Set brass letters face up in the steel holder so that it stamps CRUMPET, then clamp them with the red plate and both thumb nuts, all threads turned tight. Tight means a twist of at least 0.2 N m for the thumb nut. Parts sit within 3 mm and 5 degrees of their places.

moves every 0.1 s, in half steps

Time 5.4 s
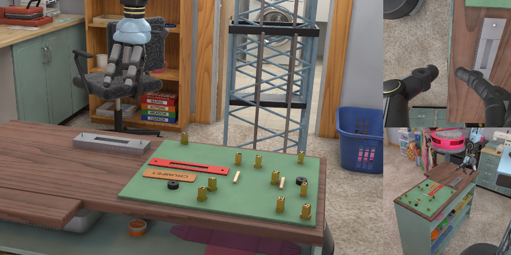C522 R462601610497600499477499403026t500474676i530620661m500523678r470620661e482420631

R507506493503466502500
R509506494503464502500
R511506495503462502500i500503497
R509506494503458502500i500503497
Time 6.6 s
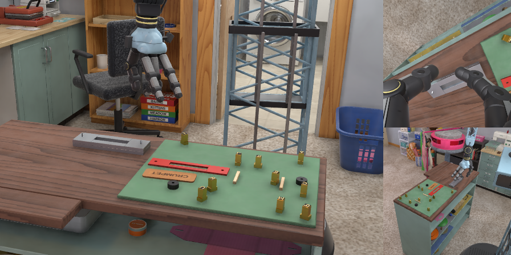C522 R469606604492600502571507430026t500474676i530625657m500523678r470621660e488424619

R517510485504444501500e516508477
R519510486504444501500e516510477
R519510486504444501500e520506475
R522510486504442501500e520508475
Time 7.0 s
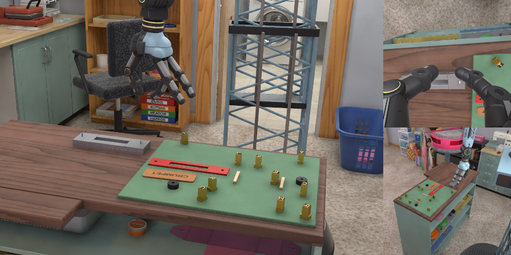C522 R473609601490600502594510467026t500474676i530625657m500523678r470621660e492426615

R522510486504442501500e518508476
R522508486504442501500e518508476
R523508484504442501500e517508478
R524510485506444499500e516508480
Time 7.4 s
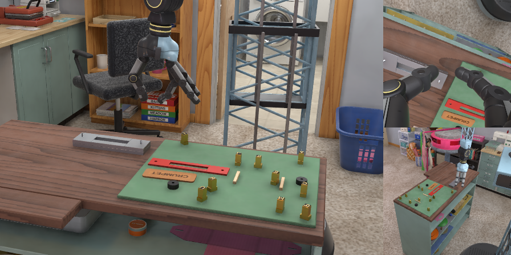C522 R478611597490599501599510512026t500474676i530625657m500523678r470621660e496428609

R525510488506444499500e519508479
R524510490504444498500e518506481
R527510489504442498500e514510483
R526510491506444499500e514508483
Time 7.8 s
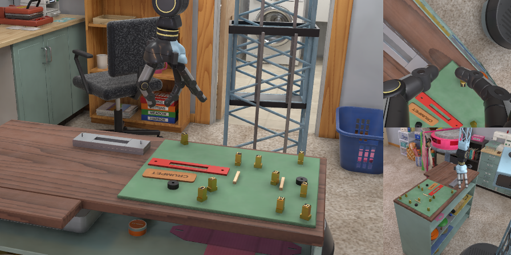C522 R483613595491600500587508548026t500474676i530625657m500523678r470621660e499430605

R527508489506446499500e517508482
R526508491504446498500e516508484
R524508492504446498500e516508484
R526508493504448498500e520506482
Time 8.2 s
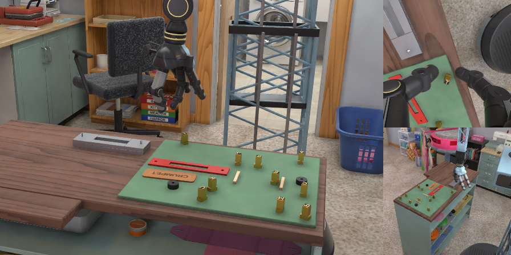C522 R489615593492600500555504583026t500474676i530625657m500523678r470621660e503431601

R526508493504450498500
R527508496504452498500
R524508497504454498500
R523508498505454496500
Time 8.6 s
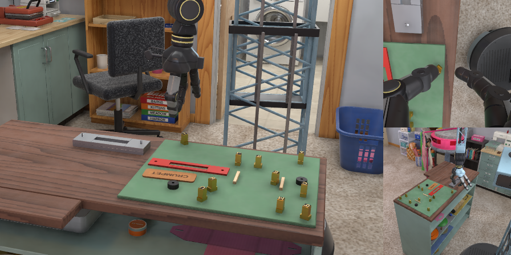C522 R494617592493600501521501598026t500474676i530625657m500523678r470621660e507433598

R523508498505456496500
R521506497504458498500
R520506499504460498500
R519506501504464498500
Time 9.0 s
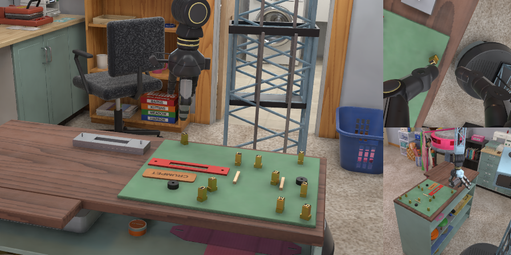C522 R499619592495600502488497599026t500474676i530625657m500523678r470621660e510434595

R517506500504466498500
R516504501504468498500
R514504500501470498500
R514504500501472498500
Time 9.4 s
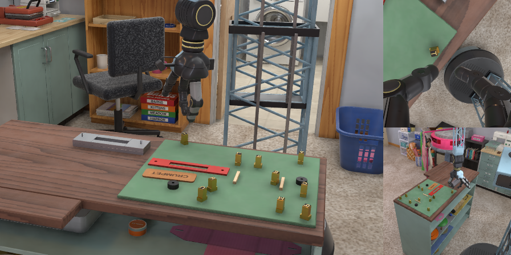C522 R503620592495600503463496593026t500474676i530625657m500523678r470621660e512435593

R513504502504476498500
R511502502504478498500
R509502501501480498500
R508502503501484498500
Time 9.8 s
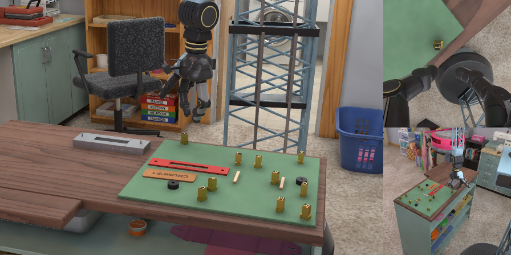C522 R505620592496600504447494585026t500474676i530625657m500523678r470621660e514436591

R506502502501486498500
R507502500501488498500
R504502501500492500500
R502500501500496500500
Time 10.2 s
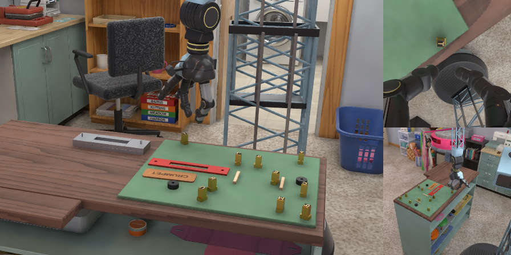C522 R506621592496600504440494580026t500474676i530625657m500523678r470621660e515436591

hold
hold
hold
R492508487500502500500
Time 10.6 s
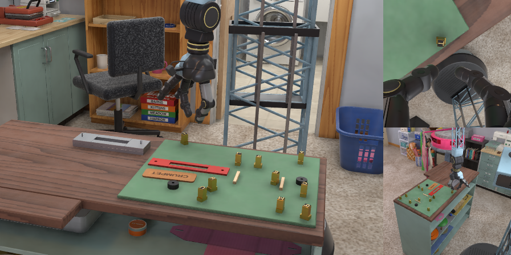C522 R506621592497600505440494580026t500474676i530625657m500523678r470621660e515436591

R482518473500504500500
R475526466500506500500
R472530462500506500500
R481534475500504500500
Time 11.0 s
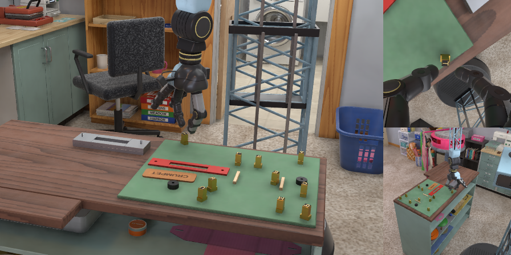C522 R501627585497600505443494582026t500474676i530625657m500523678r470621660e515442589

R492532490
R498520499
hold
hold
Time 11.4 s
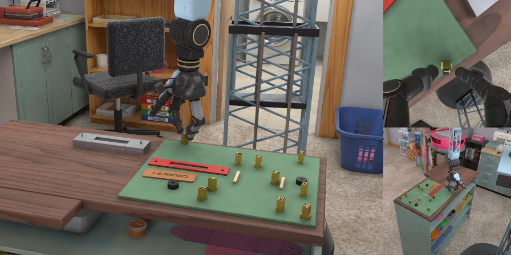C522 R500631584497600505443494582026t500474676i530625657m500523678r470621660e514447588

hold
R500506500t500501500m500498500r500504496
R500512500t500505500m500495500
R500510500t500508500m500495500
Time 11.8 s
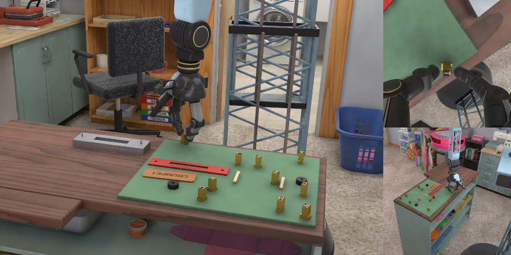C522 R500632584497600505443494582021t500476676i530625657m500520678r470620661e514448588

R500506500t500504500m500495500r500504496
Rt500504500m500495500
R502500501t500504500m500495500
Rt500503499i500499501m500495498r500504496
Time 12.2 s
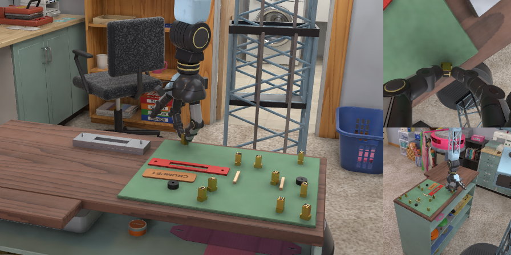C522 R500633584497600505443494582012t500481676i530625657m500516679r470620661e514449587

Rt500507497i500493506m500489495r500501499
Rt500511495m500483492r500497502
Ri500492506r500494504
R500496500t500511496i500492506m500483493r500495504
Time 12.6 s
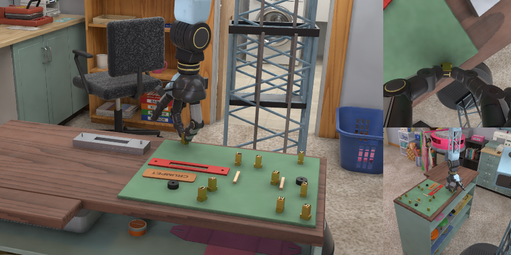C522 R500633584497600505443494582009t500482675i530617663m500514677r470611668e514449587

R500478500i500492506r500497502
R497458501500498500500i500492505
R487440498500486500500i500492505r500499501
R472432495500470500500i500492505r500497502
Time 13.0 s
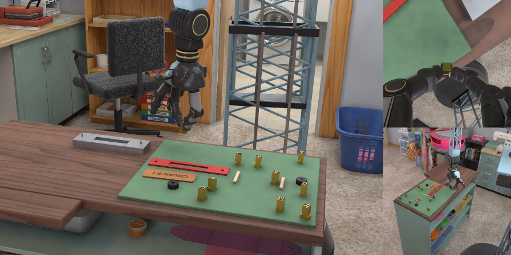C522 R499622584496600504437494577008t500483675i530607670m500514677r470609670e515441589

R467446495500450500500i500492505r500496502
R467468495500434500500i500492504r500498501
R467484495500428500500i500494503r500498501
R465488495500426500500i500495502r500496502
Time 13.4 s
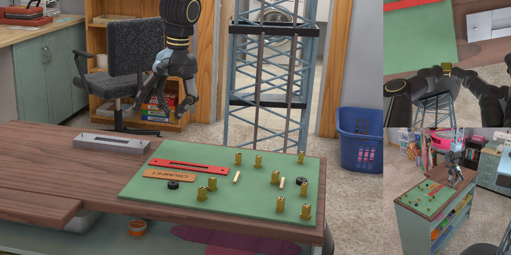C522 R491616582494600502408494538008t500483675i530598675m500514677r470605672e512433594

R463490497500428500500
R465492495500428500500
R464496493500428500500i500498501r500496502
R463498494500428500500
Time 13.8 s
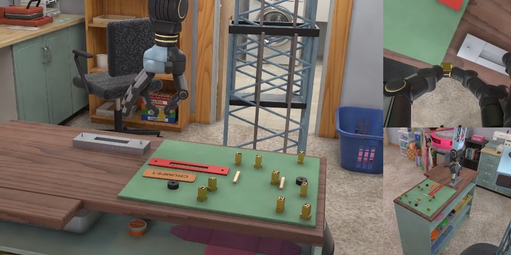C522 R483614581494600499402494483008t500483675i530595676m500514677r470600674e504432600

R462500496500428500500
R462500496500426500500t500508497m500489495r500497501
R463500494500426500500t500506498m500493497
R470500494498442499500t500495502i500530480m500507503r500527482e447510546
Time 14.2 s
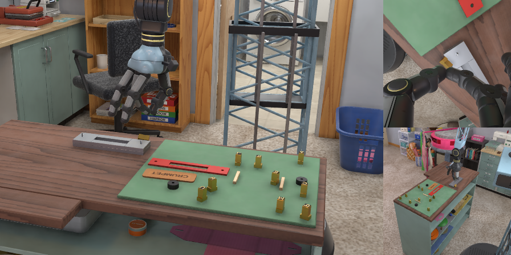C522 R475615580495600496426494433000t500487674i530595676m500506674r470598675e494434608

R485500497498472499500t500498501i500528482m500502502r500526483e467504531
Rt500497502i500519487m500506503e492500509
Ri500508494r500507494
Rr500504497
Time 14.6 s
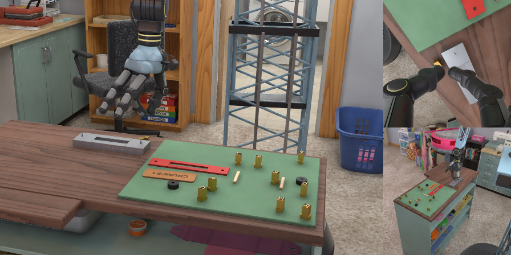C522 R474615580496600496430494428005t500484675i530622659m500512678r470623658e490434611

Ri500504497m500502501
R500500500500500500500t500499501m500503501
Rt500486505m500516505
Rt500463508m500541507
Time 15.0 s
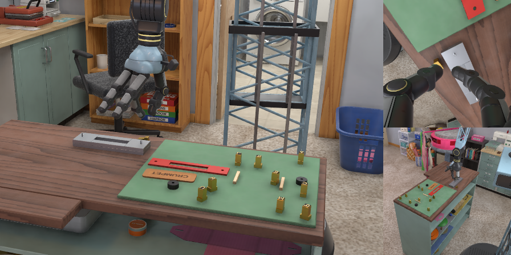C522 R474615580496600496430494428023t500477679i530625656m500523681r470625657e490434611

Rt500442504m500551504
Rt500442498m500553498
Rt500455492m500541492
Rt500476493m500524493
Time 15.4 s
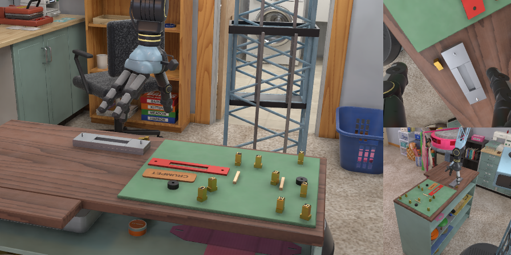C522 R474615580496600496430494428145t500416679i530625656m500584681r470625657e490434611

Rt500487495m500511496
Rt500493497
R499500502500498500500t500499499m500498500
R498502506500488500500t500505499m500493500
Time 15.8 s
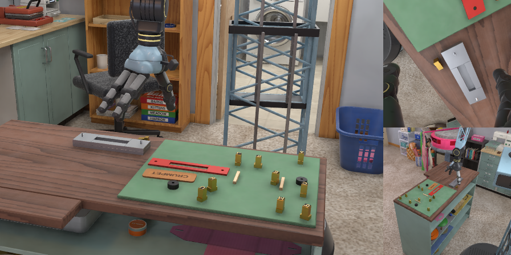C522 R474615580496600496432494427152t500409676i530625656m500588679r470625657e490434611

R496502509500480500500t500508500m500491500
R496502509500474500500t500509499m500490499
R497502508500470500500t500510499m500490499
R500502507497466501500t500509500m500490500
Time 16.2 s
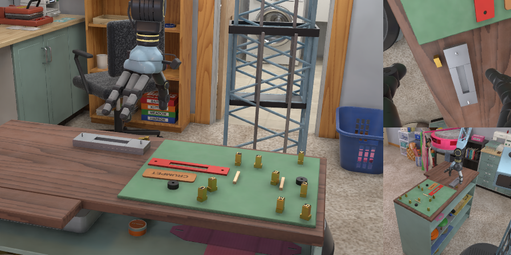C522 R473615582497600495449494414130t500421676i530625656m500574678r470625657e487435614

R498502506497466501500t500508500m500490500
R498504506500468500500t500507500m500490500
R498504506500468500500t500507500m500489500
R498504506500468500500t500507499m500489500
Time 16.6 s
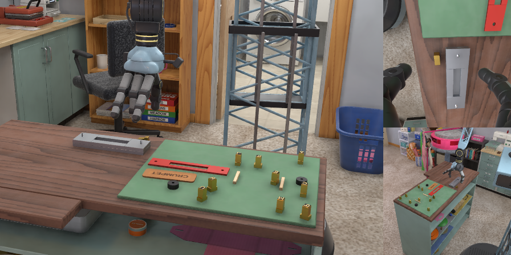C522 R473616583498600493472493404109t500430676i530625656m500562678r470625657e484436618

R498504506500468500500t500507499m500489500
R499504504498468499500t500508500m500489500
R498504503498468499500t500508500m500489498
R497504505500468500500t500509500m500488493
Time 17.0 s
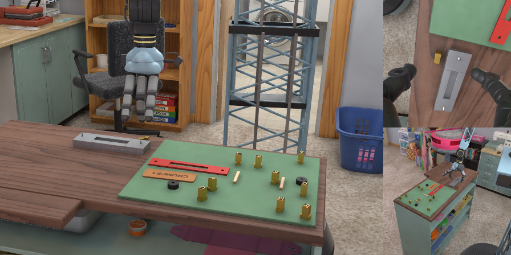C522 R472617584500600493497493400086t500438676i530625656m500548677r470625657e479438623

R498504503499468502500t500510500m500489488
R499504504497468501500t500510500m500490485
R499504504498468499500t500509500m500491489
R497504505500468500500t500509495m500496494e468520541
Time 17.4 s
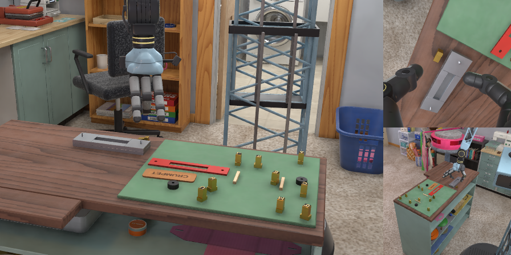C522 R472618585502600492522492403061t500449676i530625656m500533661r470625657e475440629

R499506502500468500500t500510490m500497498
R499506502498468499500t500511486
R499504502498468499500t500510486m500499500
R499506504498468499500t500507494i500499501m500499500
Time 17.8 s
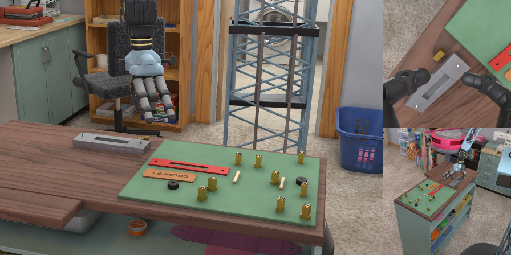C522 R472619586504600493545492411045t500463660i530625656m500532660r470625657e468444637

R501506503498468499500t500499504i500496503m500495499r500498502
R499506502500468500500t500496503i500499500m500500501r500499500
R499506502500466500500t500500497i500501499m500501500
R499506502498468499500t500501497m500501500r500501499
